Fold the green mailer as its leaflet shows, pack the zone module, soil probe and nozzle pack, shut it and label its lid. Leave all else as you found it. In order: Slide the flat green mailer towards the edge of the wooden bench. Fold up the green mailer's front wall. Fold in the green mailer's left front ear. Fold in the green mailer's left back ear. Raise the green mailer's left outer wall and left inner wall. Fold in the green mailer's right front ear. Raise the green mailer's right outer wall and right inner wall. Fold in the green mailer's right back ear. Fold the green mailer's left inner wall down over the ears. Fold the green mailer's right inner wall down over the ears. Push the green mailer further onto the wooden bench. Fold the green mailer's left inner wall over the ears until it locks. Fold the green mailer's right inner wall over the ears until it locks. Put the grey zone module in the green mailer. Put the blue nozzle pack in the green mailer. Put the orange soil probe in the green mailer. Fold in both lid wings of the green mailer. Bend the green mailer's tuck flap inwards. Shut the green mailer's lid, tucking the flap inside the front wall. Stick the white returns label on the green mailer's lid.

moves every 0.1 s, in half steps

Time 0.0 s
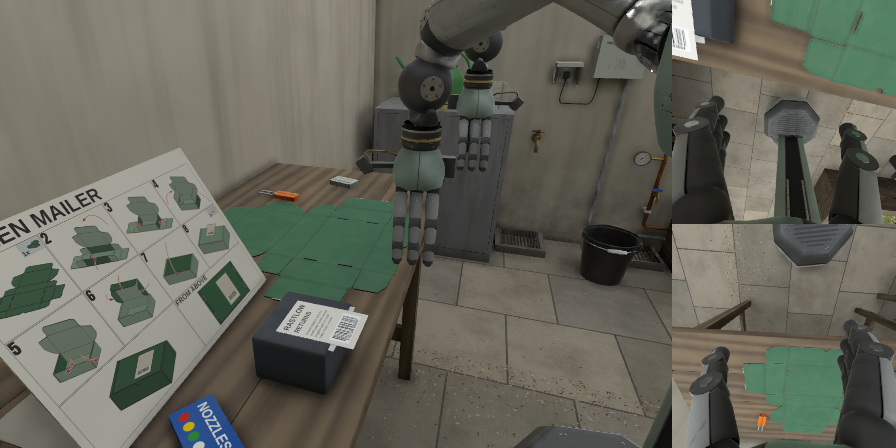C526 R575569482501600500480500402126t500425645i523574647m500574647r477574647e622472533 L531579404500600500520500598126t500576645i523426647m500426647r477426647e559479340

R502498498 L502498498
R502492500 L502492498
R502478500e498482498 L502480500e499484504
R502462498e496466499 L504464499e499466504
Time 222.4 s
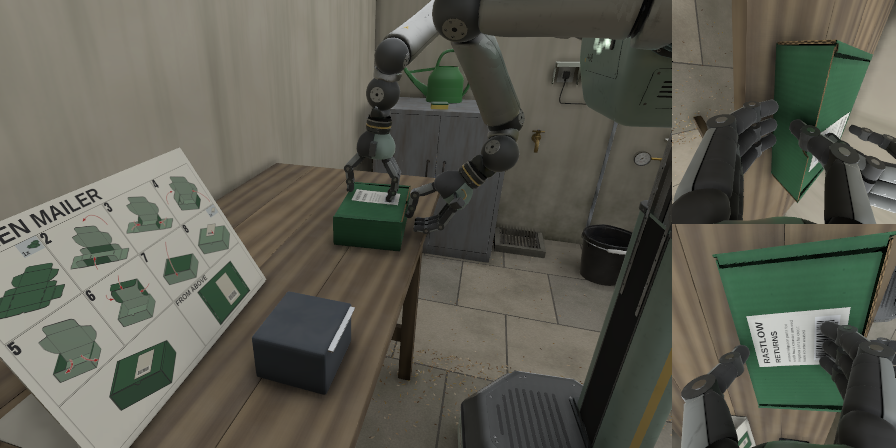C526 R521594495490599503597510476086t500449645i523550647m500553647r477551647e573489541 L546605475431571517431429517014t500516644i523484646m500484646r477484647e554496448

R541510491i500510499m500501500
R535510493501500504500i500508499
Rm500501500r500501500 Lt500507502
R508508498i500494501m500501500
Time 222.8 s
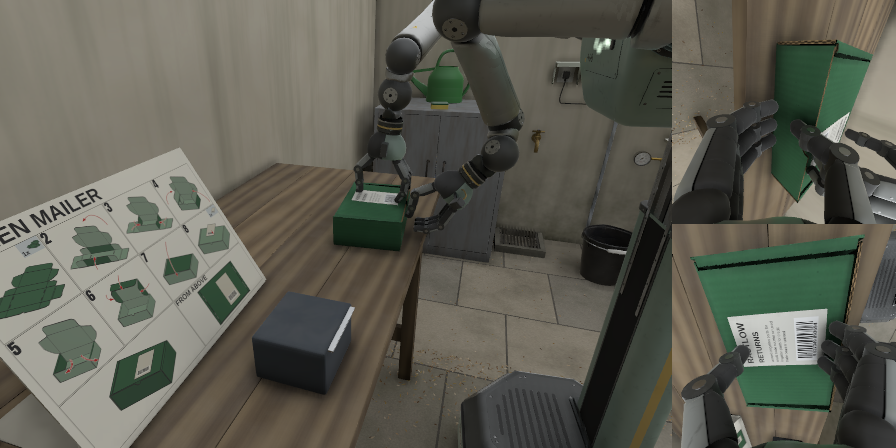C526 R526594494489599503596511476084t500450645i523558646m500551647r477548647e574489544 L546605475431571517431429517014t500516644i523484646m500484646r477484647e554496447

R506508499500500502500i500492501r500503500
R504508499i500492501m500501500 Lt500508502
R502502502i500492501m500501500 L503492495
R501486506i500492501m500501500r500499500 L512478481t500507502
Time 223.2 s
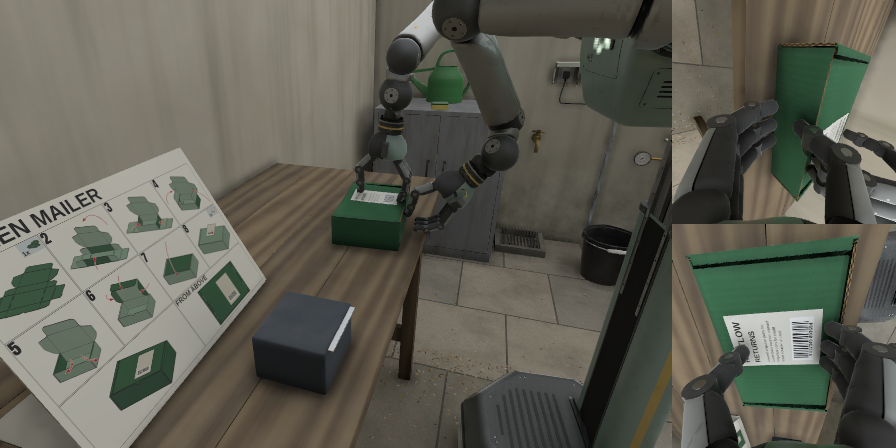C526 R527594494489599503596511476084t500449645i523552647m500551647r477551647e574489544 L546604475431571517431429517019t500521646i523484646m500484646r477484647e554496447

R499468516i500492500r500499500e507474515 L520462467
R503454532i500498500m500499500 L516450458t500498500e501452496
R506450546500500502500i500501500 L506444450500500500500t500495499e505428493
R505448560 L496440444500500498500e494420464
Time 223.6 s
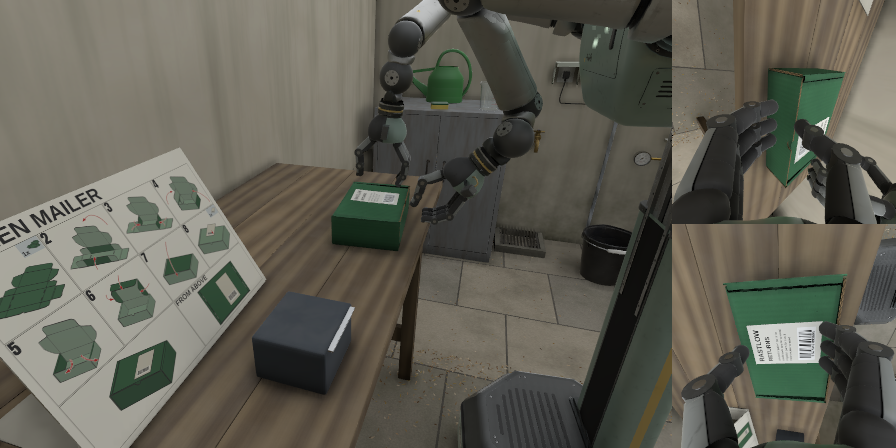C526 R527585502488599503596513476084t500449645i523548647m500550647r477550647e577482551 L548593465432571517431430517019t500520646i523484646m500484646r477484647e555485447

R502446569500500502500i500502500m500499500 L488444443498500492500t500500499i500496500m500497500r500496500
R501446571 L484452444495498485500t500505499i500493500m500493500r500493500
R500448569 L483460446493498479500t500509499i500490500m500490500r500490500
R502448569502500502500 L481464451495500475500t500511500i500489500m500489500r500489500
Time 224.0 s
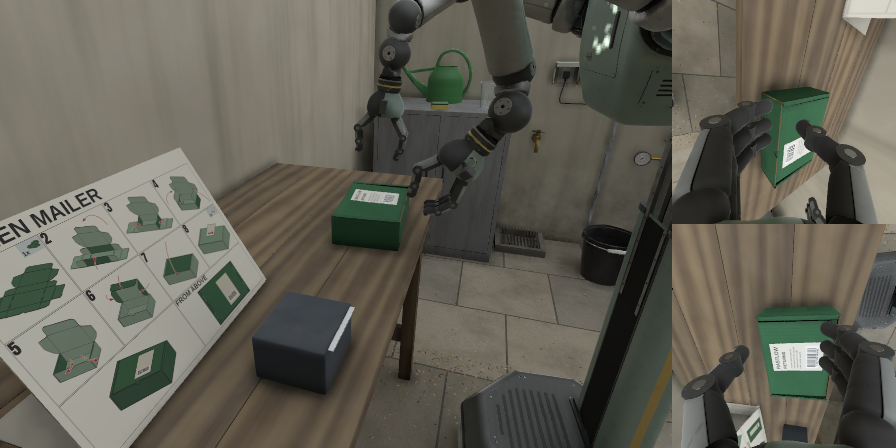C526 R527573519487599503596513476083t500449645i523549647m500550647r477550647e584475563 L544583453441580514423439519031t500525645i523477646m500477646r477477647e550468421

R504456558 L482468455494502471500t500512500i500488500m500488500r500488500e504474295
R505476532 L483470457493502469500t500512500i500488500m500488500r500488500e514508307
R502492508 L483476461494500473500t500510500i500491500m500491500r500491500e520520353
L491488477497500486500i500494500m500494500r500494500e511516428
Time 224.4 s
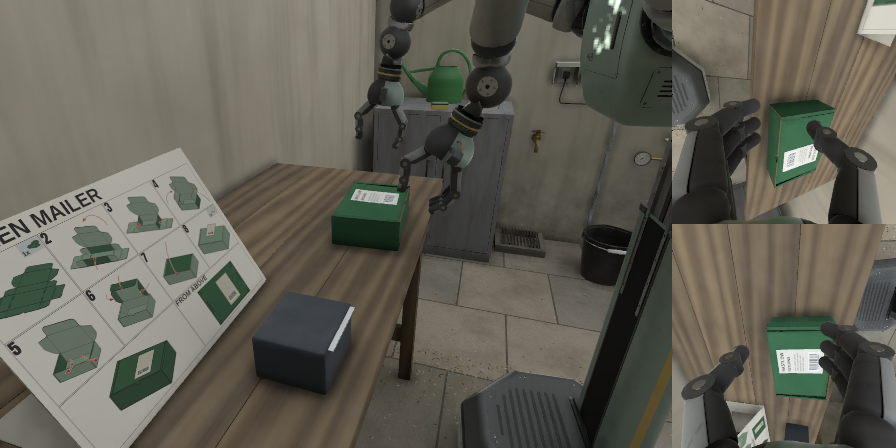C526 R527568524486599504596514476083t500449645i523549647m500550647r477550647e589472568 L541578445457590511413456522053t500536645i523465647m500465646r477465647e552466383

L497496495499500496500e503506477
hold
hold
hold
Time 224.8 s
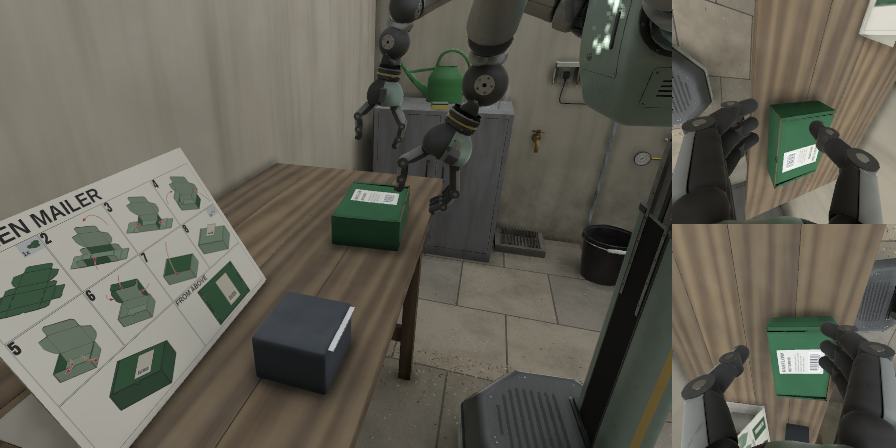C526 R527569525487599504596514476083t500449645i523549647m500550647r477550647e589472568 L540578444459591510412458522059t500539645i523462646m500462646r477462647e552467380

hold
L505500497
hold
hold
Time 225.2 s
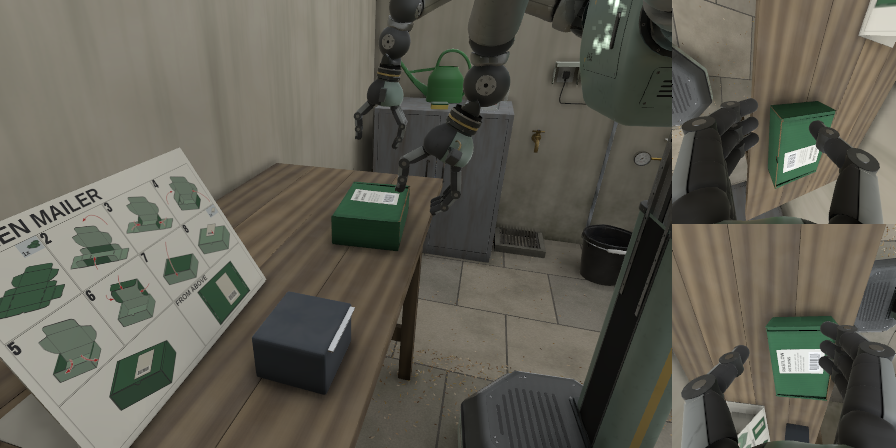C526 R527569524487599504596514476083t500449645i523549647m500550647r477550647e589472568 L540578444459591510412458522059t500539645i523462646m500462646r477462647e552467381

hold
hold
hold
hold
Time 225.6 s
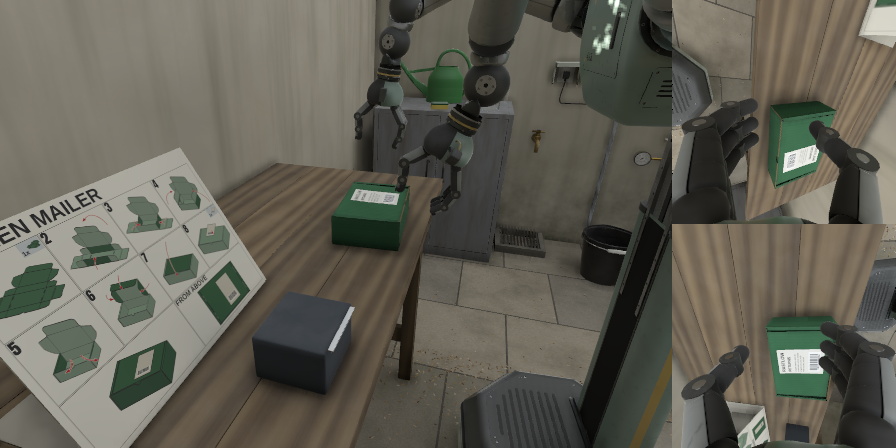C526 R527569524487599504596514476083t500449645i523549647m500550647r477550647e589472568 L540578444459591510412458522059t500539645i523462646m500462646r477462647e552467381

hold
hold
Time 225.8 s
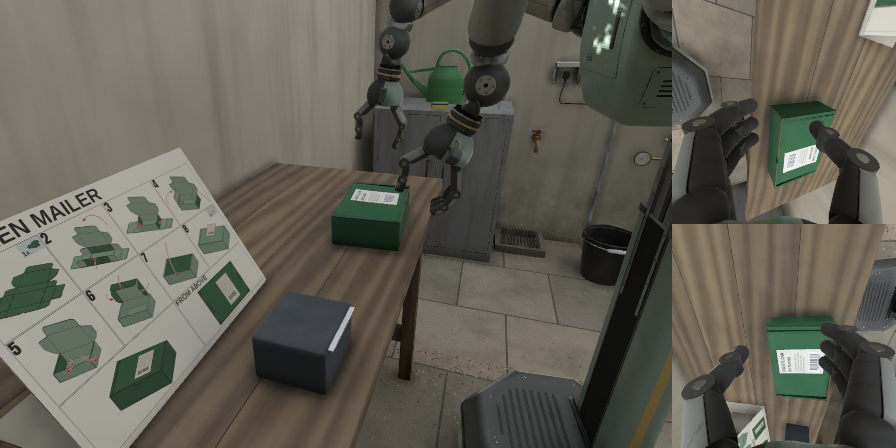C526 R527569524487599504596514476083t500449645i523549647m500550647r477550647e589472568 L540578444459591510412458522059t500539645i523462646m500462646r477462647e552467381

hold
hold
hold
hold
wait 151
done
